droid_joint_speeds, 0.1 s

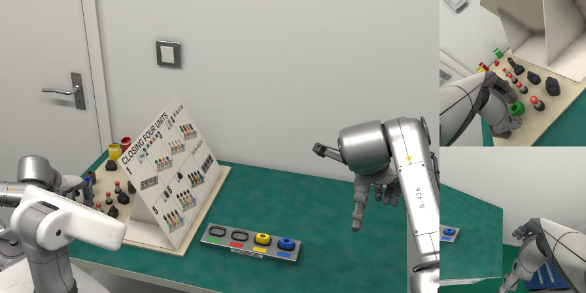R joints 94 70 -49 89 -98 95 -141, 623 -249 318, 0 0 -100, 100 0 0, 104, tips 9 -10 133, 25 112 135, 7 113 135, -11 113 131. L joints 99 132 -123 142 47 -43 60, 405 531 32, 4 1 -100, -97 -22 -4, 38, tips 14 -24 134, 26 -77 135, 7 -77 135, -11 -43 71. Torso joints 552. Base. Camera -204 -595 959, 64 59 -50, 68 -73 0

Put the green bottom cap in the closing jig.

[0.00, 0.00, 0.00, 0.00, 0.00, 0.00, 0.00, 0.00, 0.000, 0.000, 0.000, 0.000, 0.000, 0.000, 0.000, 0.000, 0.000, 0.000, 0.000, 0.000, -0.01, 0.01, -0.04, -0.01, -0.05, 0.04, 0.01, 0.67, 0.010, -0.023, 0.000, 0.000, 0.020, 0.000, 0.000, 0.020, 0.000, 0.000, 0.000, 0.000, 0.000, 0.000, 0.000, 0.00]
